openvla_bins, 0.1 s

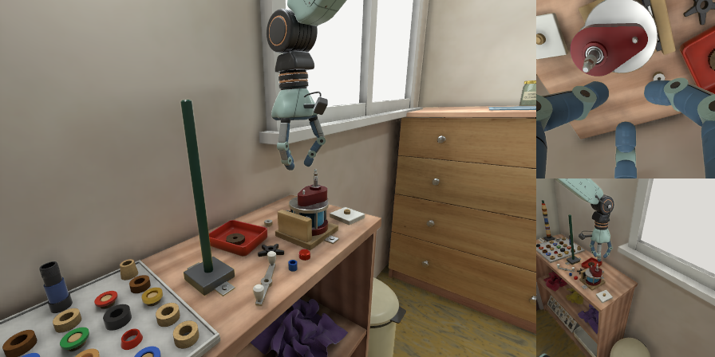R 61 -39 582, 6 96 28, -100 4 8, 35, tips 0 -24 147, 22 13 147, -22 13 147. Base. Camera 289, -5 -96 -28

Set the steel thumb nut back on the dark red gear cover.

122 132 131 129 160 137 43 128 130 128 127 127 128 129 127 128 128 128 128
